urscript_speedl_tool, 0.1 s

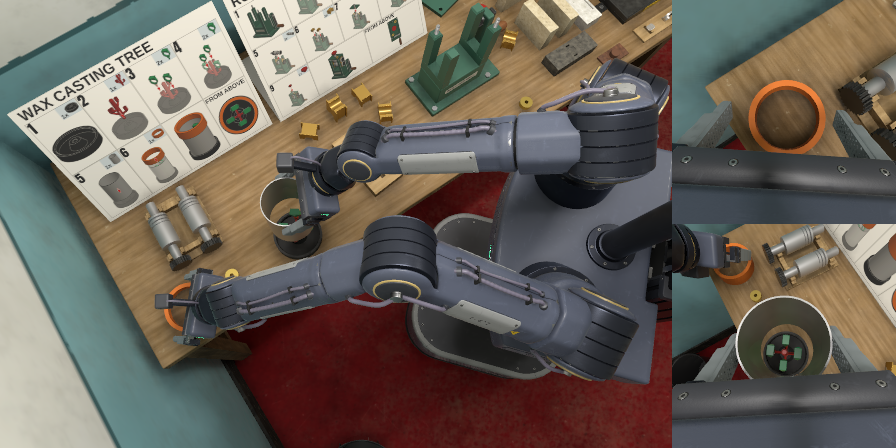R -102 860 278, -59 80 -9, -16 0 99, 89. L -312 1003 111, -59 81 5, 10 1 100, 110. Base. Camera 1873, -2 96 27, 100 2 0

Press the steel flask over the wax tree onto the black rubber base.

speedl(in_tool([-0.005, -0.006, -0.002, 0.00, 0.00, 0.00]), a=5) # right
rq_move(72) # right
speedl(in_tool([0.000, 0.000, 0.000, 0.00, 0.00, 0.00]), a=5) # left
rq_move(0) # left
set_base([0.000, 0.000, 0.00])
